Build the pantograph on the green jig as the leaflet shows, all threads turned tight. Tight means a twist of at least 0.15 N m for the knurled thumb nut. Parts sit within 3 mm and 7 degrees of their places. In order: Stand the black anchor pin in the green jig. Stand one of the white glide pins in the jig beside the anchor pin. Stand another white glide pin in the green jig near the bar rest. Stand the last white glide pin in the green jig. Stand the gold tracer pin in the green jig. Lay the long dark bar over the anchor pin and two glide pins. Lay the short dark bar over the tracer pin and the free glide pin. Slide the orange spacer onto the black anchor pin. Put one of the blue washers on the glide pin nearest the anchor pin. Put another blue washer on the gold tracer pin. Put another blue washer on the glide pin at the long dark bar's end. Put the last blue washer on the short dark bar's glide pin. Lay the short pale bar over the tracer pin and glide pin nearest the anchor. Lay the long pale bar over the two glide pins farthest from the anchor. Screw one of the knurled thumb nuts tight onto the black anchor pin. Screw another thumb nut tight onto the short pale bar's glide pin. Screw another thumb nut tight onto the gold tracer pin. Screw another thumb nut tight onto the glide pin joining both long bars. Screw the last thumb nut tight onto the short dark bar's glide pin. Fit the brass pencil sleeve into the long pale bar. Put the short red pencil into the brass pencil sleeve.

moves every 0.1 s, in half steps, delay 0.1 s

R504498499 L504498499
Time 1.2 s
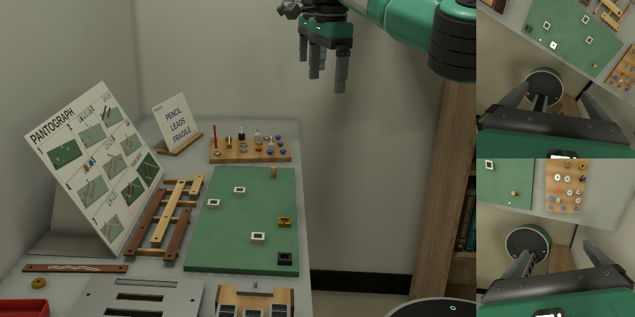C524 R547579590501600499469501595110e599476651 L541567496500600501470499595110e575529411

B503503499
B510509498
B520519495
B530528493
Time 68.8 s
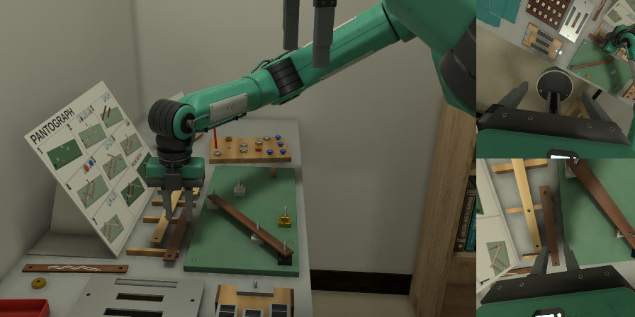C524 R465631465501600500600499498031e522577541 L520536415500600501477499597110e554519337

R496518501
R502510499
R502502499
hold
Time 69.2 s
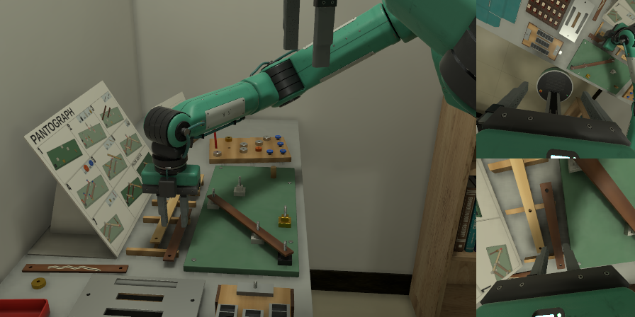C524 R463634465500600500600500495031e522577538 L520536415500600501477499597110e554519337

hold
hold
R504508501
R505522503
R506530504
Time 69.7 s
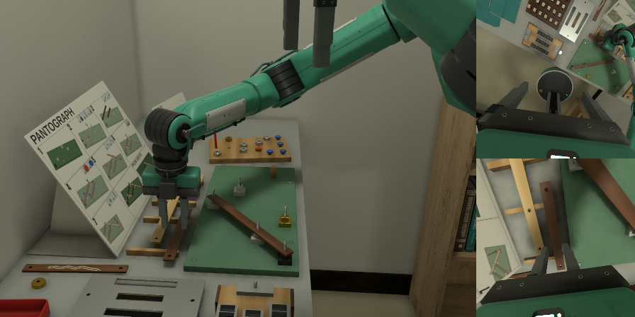C524 R463636465500600500600500495031e522578538 L520536415500600501477499597110e554519337

R505532503
R503526501
R502520499
R503512501
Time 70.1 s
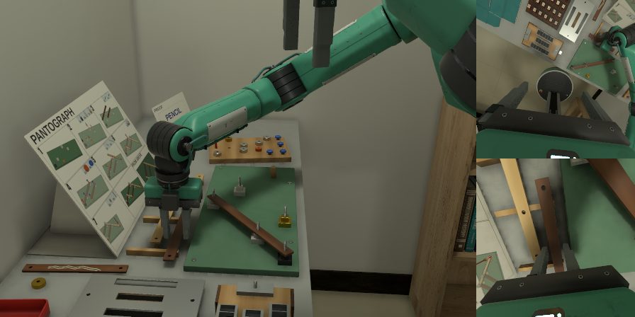C524 R464643465500600500600500495031e524580538 L520536415500600501477499597110e554519337

R503506501
hold
hold
R502498499
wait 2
R503498501500500500469
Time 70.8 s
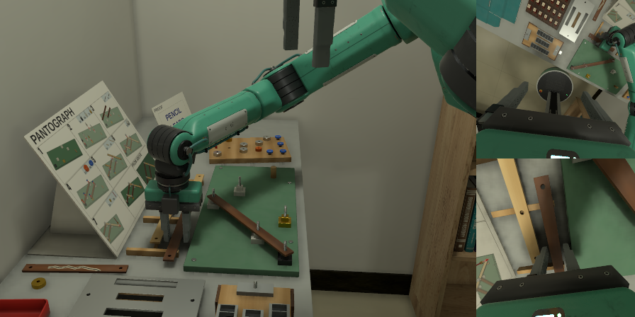C524 R464644465500600500600500495031e524580537 L520536415500600501477499597110e554519337

hold
hold
hold
hold
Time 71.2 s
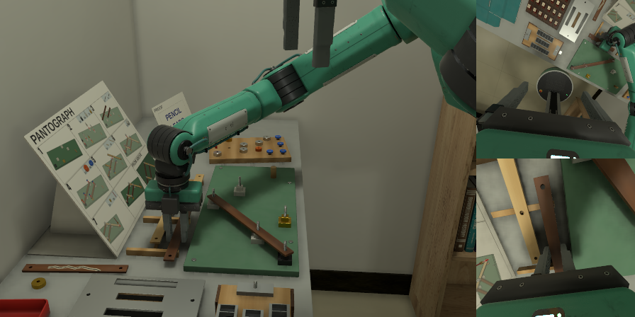C524 R464644465500600500600500495021e524580537 L520536415500600501477499597110e554519337

R502484499
R504464501
R515440508500494500500
R532424519500488500500
R553426533500480500500
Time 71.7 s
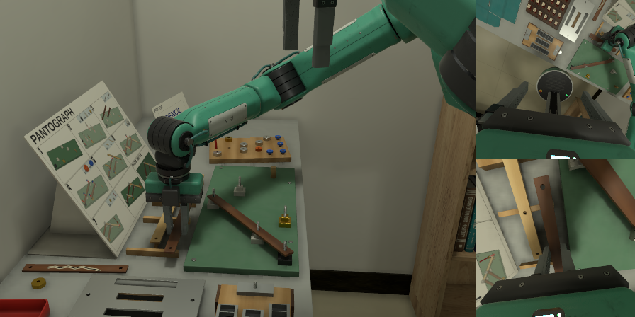C524 R466635466500600500600500498021e523577543 L520536415500600501477499597110e554519337

R574444543499472498500
R586464549499466498500
R592478553499464498500
R595488555499464498500
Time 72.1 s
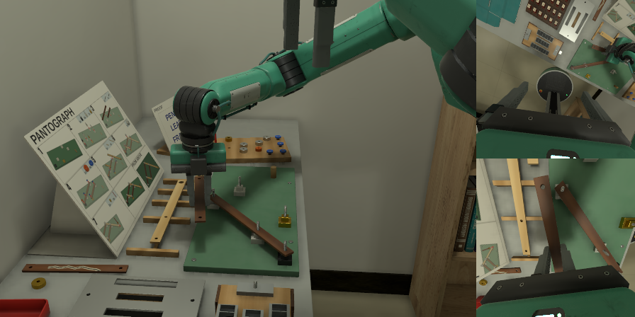C524 R478625474499600500599501516021e526575556 L520536415500600501477499597110e554519337

R595492555501464497500
R592494553501464497500
R592498553502464499500
R584504548500468500500
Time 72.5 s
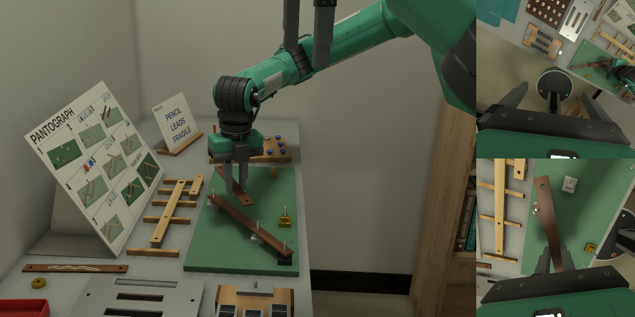C524 R497623486500600500591500540021e534572572 L520536415500600501477499597110e554519337

R569510540499472498500
R547518526499482498500
R523524513500492500500
R510520503
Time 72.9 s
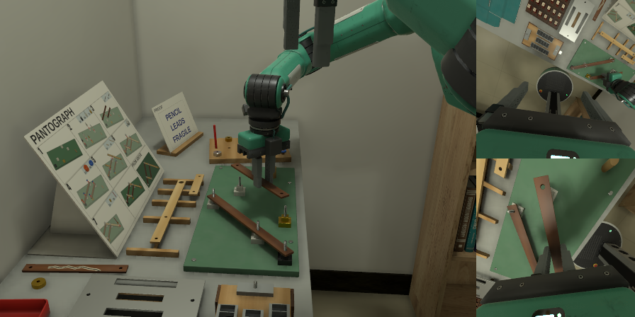C524 R511626495500600499582501558021e542568583 L521536415500600501477499597110e554519337

R502508499
R501502497
hold
hold
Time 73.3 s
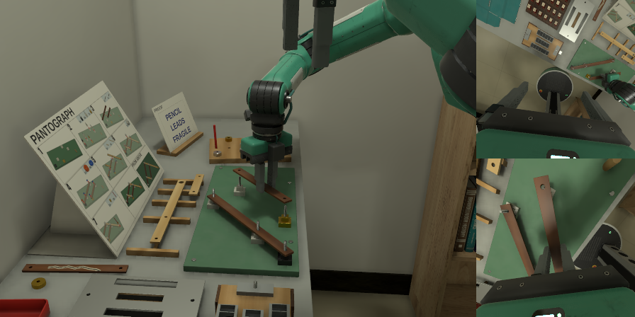C524 R512629495500600500581500558021e543569584 L520536415500600501477499597110e554519337

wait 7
R503500501
R504504501
R504506501500498500500
R504506499
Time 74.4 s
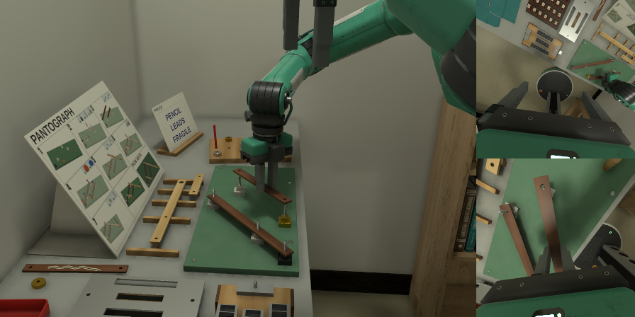C524 R512629495500600500581501558021e543569584 L520536415500600501477499597110e554519337

R504506499
R504508499
R502510499
R502510499
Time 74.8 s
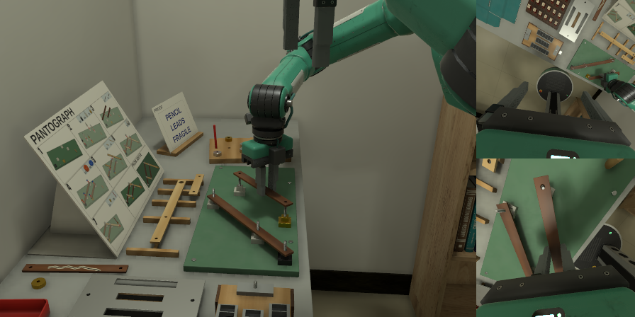C524 R512631495500600500581500559021e544570584 L520536415500600501477499597110e554519337

R502510499
R502510499
R502508499
R502508499
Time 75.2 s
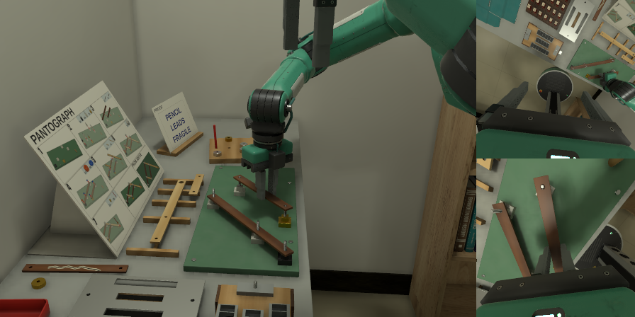C524 R512634495500600499581500559021e544571583 L520536415500600501477499597110e554519337

R502510499
R502510499
R502510499
R502508499
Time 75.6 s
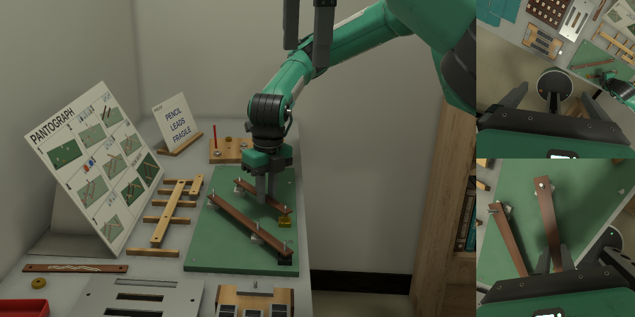C524 R512636495500600500581500559021e544572583 L520536415500600501477499597110e554519337

R502508499
R502508499
hold
hold
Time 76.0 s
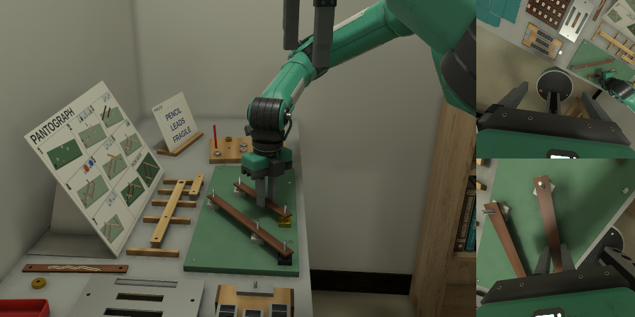C524 R512638495500600500581501559021e545572583 L520536415500600501477499597110e554519337

hold
R504500499500500500510
hold
hold
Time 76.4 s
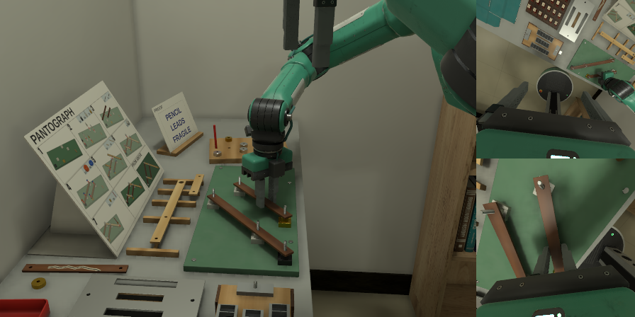C524 R512639495500600500581500559031e545572583 L520536415500600501477499597110e554519337

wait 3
R501492502
R501472504
R501454515500496500500
R501446546500490500500
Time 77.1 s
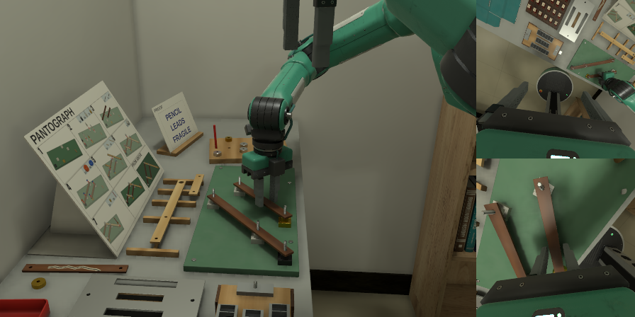C524 R512635496500600500581501559031e545570584 L520536415500600501477499597110e554519337

R500450580500482500500
R499464604500478500500
R500478612500476500500
R501488614502474499500
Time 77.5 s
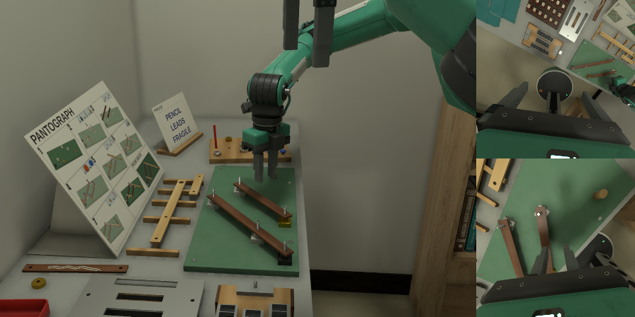C524 R512627510499600500574501568031e550560595 L520536415500600501477499597110e554519337

R498492613502474499500
R499494614502474499500
R499494614500476500500
R499494616500476500500
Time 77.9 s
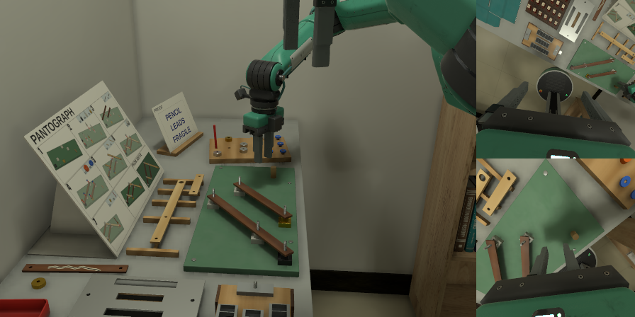C524 R511626537500600500558500582031e566540610 L520536415500600501477499597110e554519337

R499494614500474500500
R499494614502474499500
R501494614502474499500
R501496614502474499500
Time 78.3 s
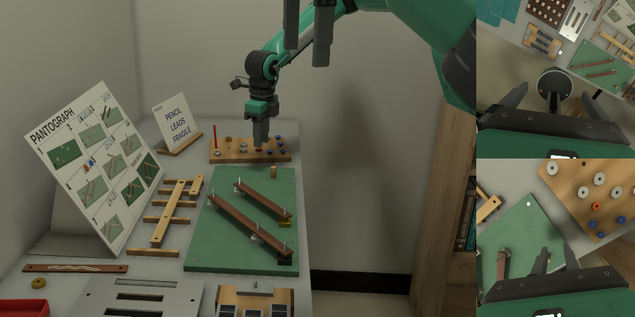C524 R510625559500600500544500590031e574529614 L520536415500600501477499597110e554519337

R501498609500476500500
R502504599500478500500
R499510578502482499500
R501520546502488499500
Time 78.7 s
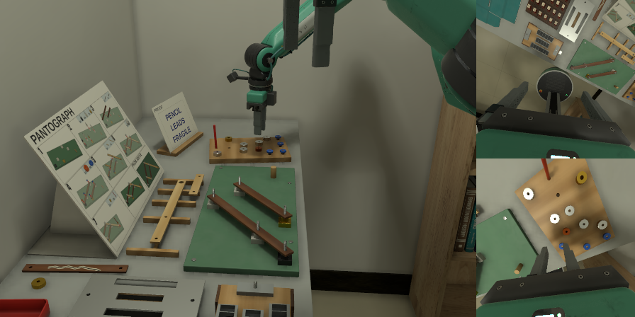C524 R509626583500600499527500596031e581519616 L520536415500600501477499597110e554519337

R502524518
R503516503
R502506499
R502500499501500502500
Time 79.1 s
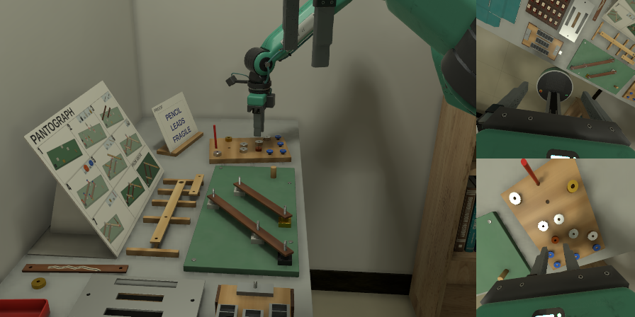C524 R509631588501600500523500597031e580521616 L520536415500600501477499597110e554519337

hold
hold
hold
R503510497
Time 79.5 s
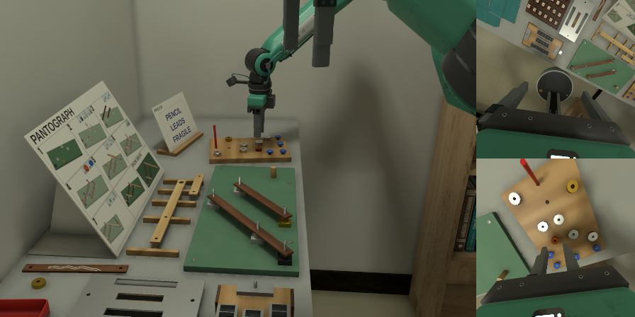C524 R509631588500600500523500597031e580521616 L520536415500600501477499597110e554519337

R501528497
R502540499
R502542499
R502536499
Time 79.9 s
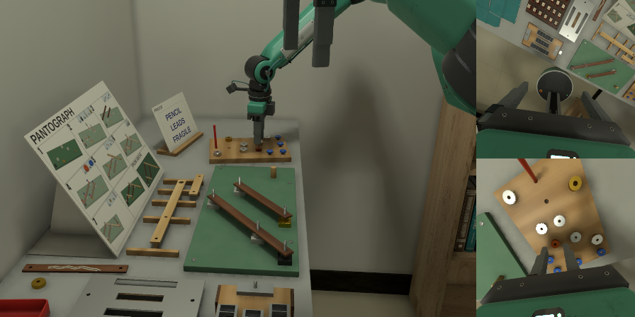C524 R509637588500600500523500597031e578524615 L520536415500600501477499597110e554519337

R504528499
R504516499
R503508497
hold
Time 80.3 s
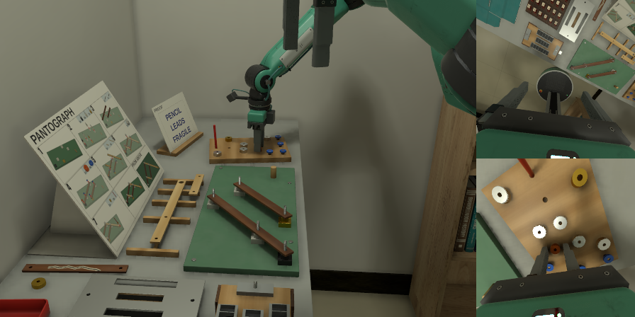C524 R509643588500600500523500597031e576528615 L520536415500600501477499597110e554519337

R502498499
hold
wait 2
R502498499500500500469
hold
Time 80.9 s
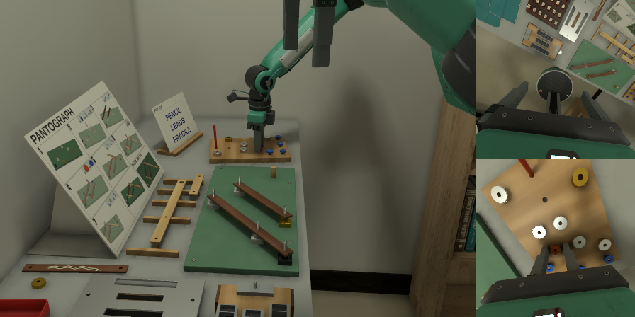C524 R509643588500600500523500597029e576528615 L520536415500600501477499597110e554519337

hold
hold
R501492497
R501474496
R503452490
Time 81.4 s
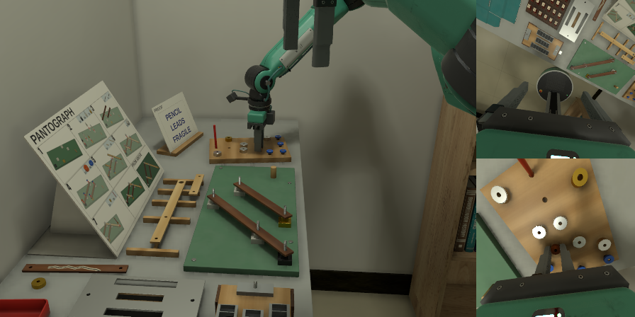C524 R509643588500600500523500597019e576528615 L520536415500600501477499597110e554519337

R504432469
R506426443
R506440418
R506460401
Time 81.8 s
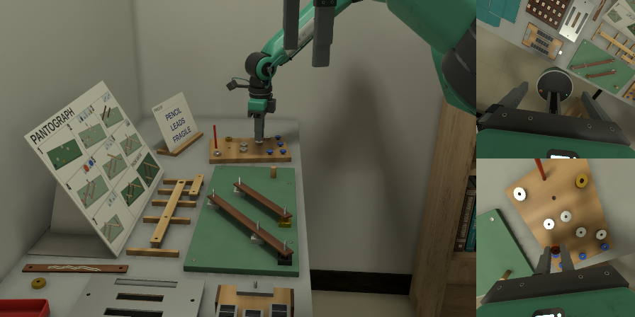C524 R510629580500600500523500597019e579522616 L520536415500600500477499597110e554519337

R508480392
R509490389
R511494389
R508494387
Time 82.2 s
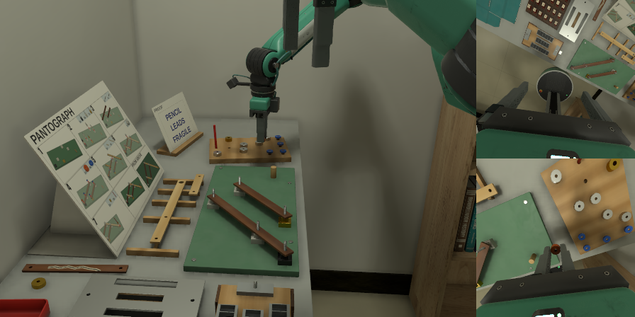C524 R511625560500600500523499597019e575528614 L520536415500600501477499597110e554519337

R510496387
R510496387
R508496387
R508496387
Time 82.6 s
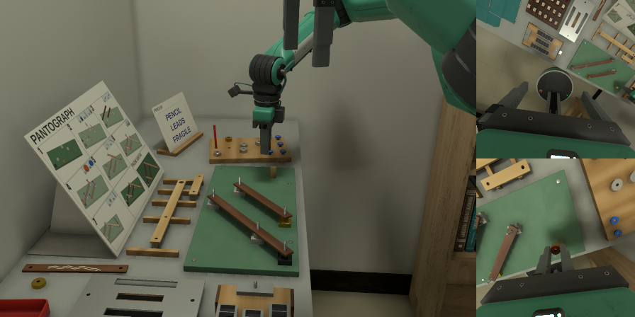C524 R513624534500600501523499597018e563546607 L520536415500600500477499597110e554519337

R508496387
R511494389497500499500
R510496387
R509496389
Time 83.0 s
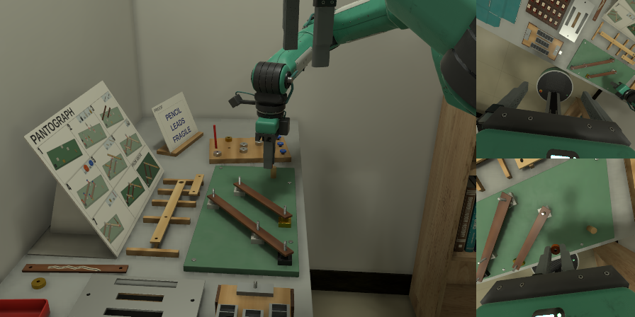C524 R515624514500600500523500597018e554558598 L520536415500600500477499597110e554519337

R509496389
R511494389
R510494387
R511496389
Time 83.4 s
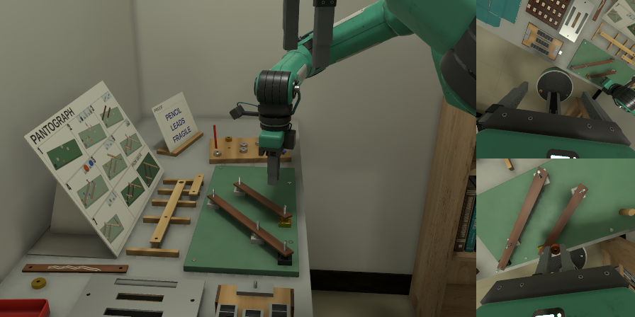C524 R516623491500600500523500597018e542572581 L520536415500600500477499597110e554519337

R509496389
R511496389
R509496389
R508500394
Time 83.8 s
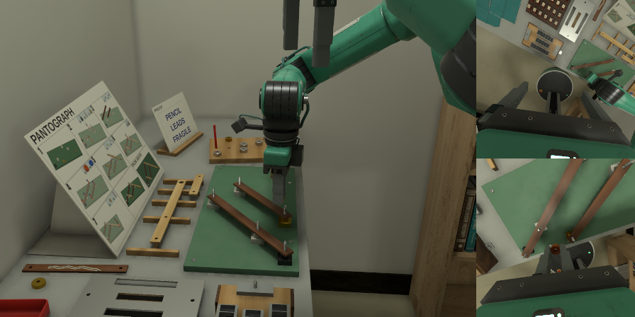C524 R518622465500600500523500597018e530582554 L520536415500600501477499597110e554519337

R509508408
R507514428
R505520458
R503522484
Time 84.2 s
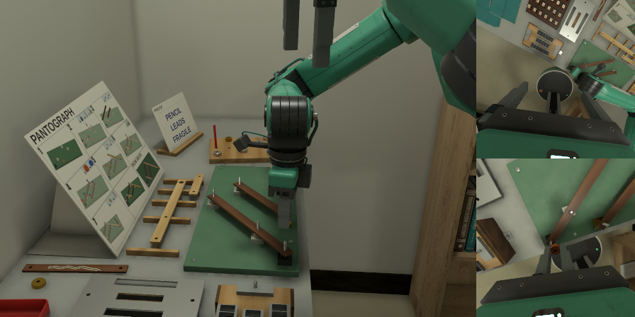C524 R520624448500600500523499597018e527584540 L520536415500600501477499597110e554519337

R504518499
R501508502
hold
hold
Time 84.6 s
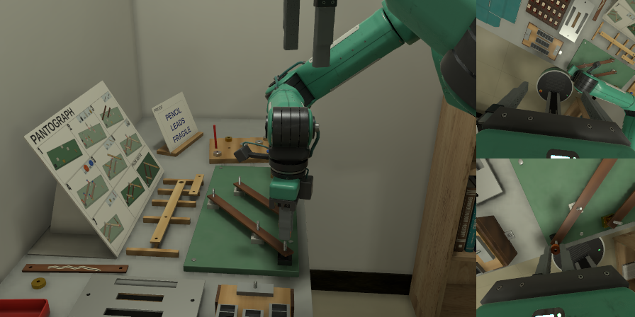C524 R520627446500600500523500597018e528585538 L520536415500600501477499597110e554519337

hold
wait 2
R503500501
R505504503
R505506503500502500500
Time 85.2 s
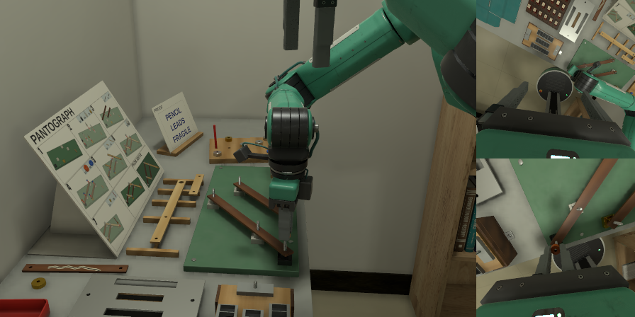C524 R520628446500600500523500597018e528586539 L520536415500600501477499597110e554519337

R505508503
R503510501
R503510501
R503508501
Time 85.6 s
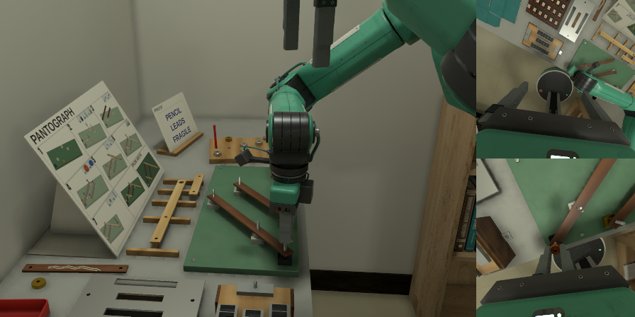C524 R520630446500600500524500597018e529586539 L520536415500600501477499597110e554519337

R503510501
R502510499
R502510499
R502510499
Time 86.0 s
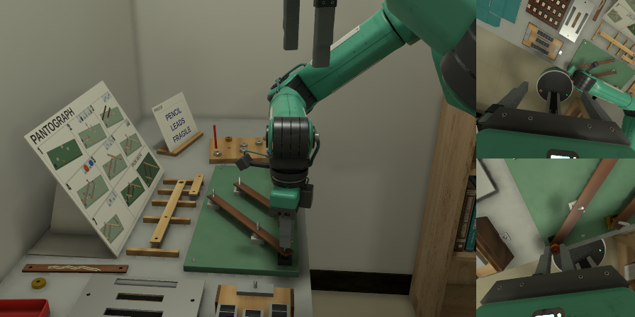C524 R520632446500600500524500597018e529587539 L520536415500600501477499597110e554519337

R501510502
R501510502
R503508501
R503508501
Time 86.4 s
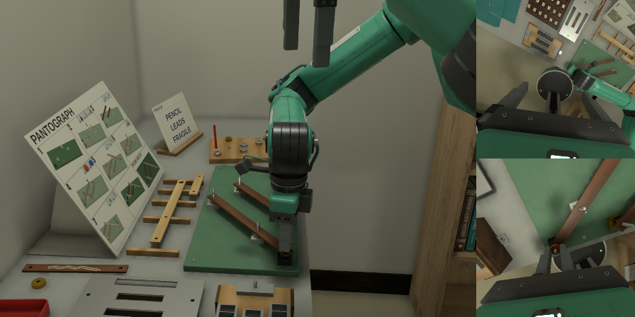C524 R520635446500600500524500597018e530588539 L520536415500600501477499597110e554519337

hold
hold
hold
R502500499500500500513
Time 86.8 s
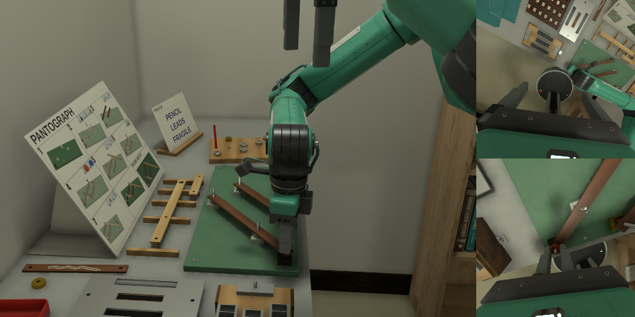C524 R520635446500600500524500597018e530588540 L520536415500600501477499597110e554519337

hold
hold
R503498501
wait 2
R503496501
R501480504
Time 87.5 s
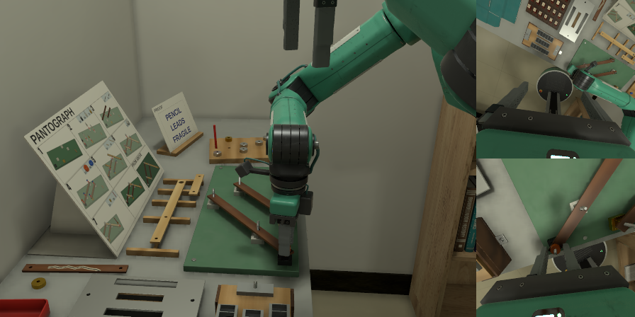C524 R520635446500600500524500597031e530588540 L520536415500600501477499597110e554519337

R499460511
R500450538
R500452570
R500466595
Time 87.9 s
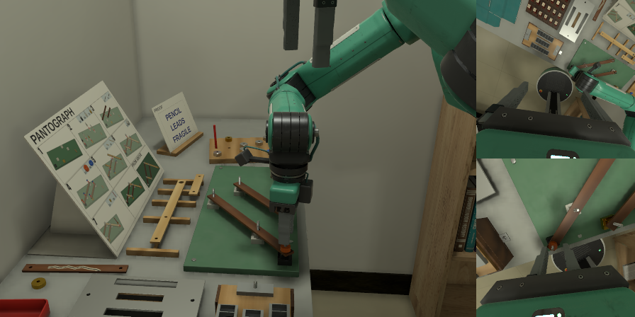C524 R520629450500600500523500597031e529585543 L520536415500600501477499597110e554519337

R501480608
R501492614
R500496612
R499498610
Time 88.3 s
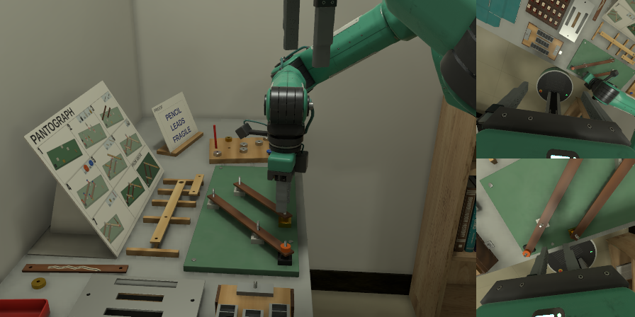C524 R520624471500600499523501597031e533578564 L520536415500600501477499597110e554519337

R499500610
R500498612
R501498609
R501498609
